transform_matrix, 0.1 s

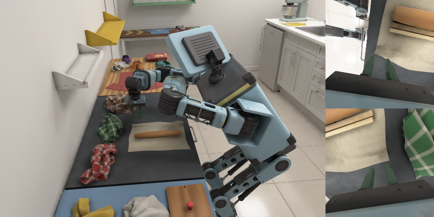R 568 -146 854, -1 -2 -100, 100 -2 -1, 30. L 321 -112 855, 0 -1 -100, 100 -2 0, 30. Base. Camera 476 1203 1600, -4 -88 -46, -100 7 -4
right matrix: 0.021 1.000 -0.006 0.568 1.000 -0.021 -0.018 -0.146 -0.018 -0.006 -1.000 0.854; gripper: 0.030
left matrix: 0.020 1.000 -0.001 0.321 1.000 -0.020 -0.006 -0.112 -0.006 -0.001 -1.000 0.855; gripper: 0.030
base: 0.000 0.000 0.000

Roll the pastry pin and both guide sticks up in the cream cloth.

right matrix: 0.001 1.000 0.002 0.569 1.000 -0.001 -0.018 -0.145 -0.018 0.002 -1.000 0.853
left matrix: 0.000 1.000 0.000 0.321 1.000 0.000 -0.010 -0.114 -0.010 0.000 -1.000 0.854
